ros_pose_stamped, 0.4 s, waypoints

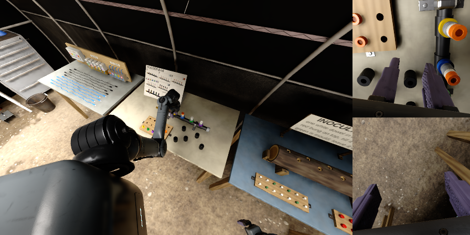R 469 -163 925, 0 0 -100, 0 100 0, 94. L 322 607 968, 1 0 -100, 86 51 1, 35. Base. Head 73 55. Camera 181 69 1719, 16 55 -82, 96 -29 0
right_pose: {position: {x: 0.4685, y: -0.1632, z: 0.9254}, orientation: {x: 0.000, y: -1.000, z: 0.000, w: 0.000}}
right_gripper: {position: 0.0940}
left_pose: {position: {x: 0.3215, y: 0.6069, z: 0.9681}, orientation: {x: 0.495, y: 0.869, z: 0.003, w: 0.001}}
left_gripper: {position: 0.0355}
base: {forward: 0.0000, left: 0.0000, turn_left: 0.000}
head: {pan: 1.282, tilt: 0.958}

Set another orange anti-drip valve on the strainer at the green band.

right_pose: {position: {x: 0.4686, y: -0.1631, z: 0.9253}, orientation: {x: 0.000, y: -1.000, z: 0.000, w: 0.000}}
left_pose: {position: {x: 0.1960, y: 0.5746, z: 0.8897}, orientation: {x: 0.495, y: 0.869, z: 0.000, w: -0.001}}
base: {forward: -0.0001, left: 0.0001, turn_left: 0.000}
